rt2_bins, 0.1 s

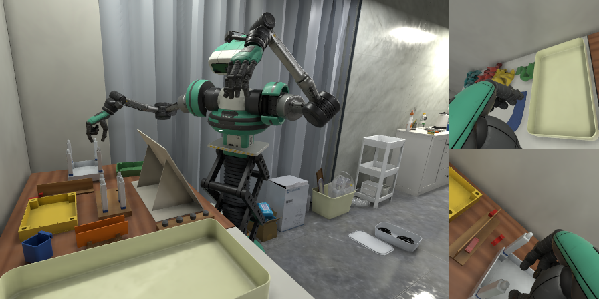R 436 -522 211, 0 -2 -100, 90 -43 1, 17, tips 15 24 124, 15 70 125, 6 43 74, -10 41 65, -21 39 59. L 500 240 461, 1 0 -100, -100 0 -1, 96, tips 15 12 123, 21 -106 124, 4 -106 125, -13 -107 122, -28 -104 102. Base. Camera 1134 553 479, -85 -47 -25, -49 87 4

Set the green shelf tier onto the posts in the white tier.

0 128 128 128 128 128 128 209 128 126 128 128 130 128 128 128 129 128 128 129 128 128 128 128 128 128 128 128 128 0 128 128 128 128 128 128 128 128 128 128 128 128 128 128 128 128 128 128
